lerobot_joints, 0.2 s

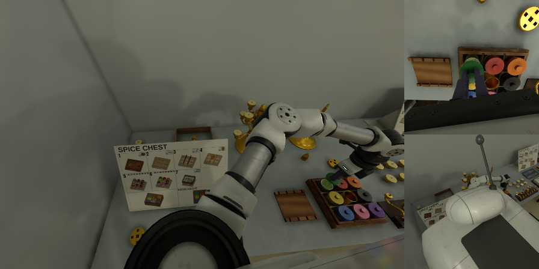R joints 42 97 106 69 78 78 64, 406 -609 127, 1 1 -100, 13 -99 -1, 14. Torso joints 686. Base. Head -12 48. Camera 247 -16 696, 65 -14 -74, -21 -98 0
{"j1.pos": 41.9, "j2.pos": 97.0, "j3.pos": 106.2, "j4.pos": 69.1, "j5.pos": 77.8, "j6.pos": 78.1, "j7.pos": 64.0, "grip.pos": 13, "t1.pos": 686.3, "forward.pos": 0.0, "left.pos": 0.0, "turn_left.pos": 0.0, "pan.pos": -11.9, "tilt.pos": 48.1}

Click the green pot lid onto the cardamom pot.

{"j1.pos": 42.2, "j2.pos": 96.3, "j3.pos": 106.6, "j4.pos": 68.9, "j5.pos": 78.2, "j6.pos": 77.6, "j7.pos": 63.8, "grip.pos": 0, "t1.pos": 686.3, "forward.pos": 0.0, "left.pos": 0.0, "turn_left.pos": 0.0, "pan.pos": -11.9, "tilt.pos": 48.1}
